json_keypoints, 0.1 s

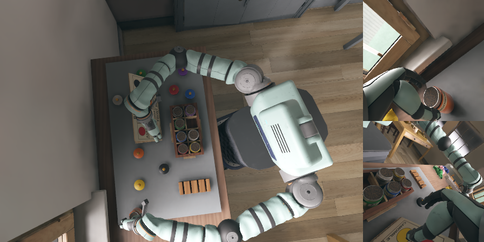R 538 -199 164, 0 0 -100, 1 100 0, 60, tips 12 3 105, 18 75 105, 3 75 105. L 773 111 98, 0 0 -100, -100 5 0, 60, tips 12 -3 104, 18 -75 105, 3 -75 105. Base. Camera 469 -70 1105, -5 -13 -99, -93 38 0
{"right": {"points": [537.5, -199.0, 284.0, 537.5, -238.7, 164.0, 538.0, -159.1, 164.1], "thumb": [12.3, 2.9, 104.6], "index": [18.0, 75.1, 105.2], "middle": [3.4, 75.2, 105.3]}, "left": {"points": [773.2, 111.0, 218.1, 733.2, 113.2, 98.2, 812.6, 109.2, 97.9], "thumb": [12.2, -3.1, 104.2], "index": [17.8, -75.3, 105.4], "middle": [3.1, -75.2, 105.3]}, "base": [0.0, 0.0, 0.000]}

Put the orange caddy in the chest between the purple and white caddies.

{"right": {"points": [537.8, -199.0, 283.9, 537.7, -238.7, 163.9, 538.2, -158.9, 164.0], "thumb": [12.4, 2.8, 104.5], "index": [17.9, 74.7, 105.2], "middle": [3.4, 75.4, 105.3]}, "left": {"points": [774.9, 111.6, 202.1, 734.7, 113.7, 82.2, 814.5, 109.7, 82.0], "thumb": [12.2, -2.4, 104.2], "index": [17.8, -75.4, 105.4], "middle": [3.2, -74.9, 105.3]}, "base": [0.0, -0.1, 0.000]}
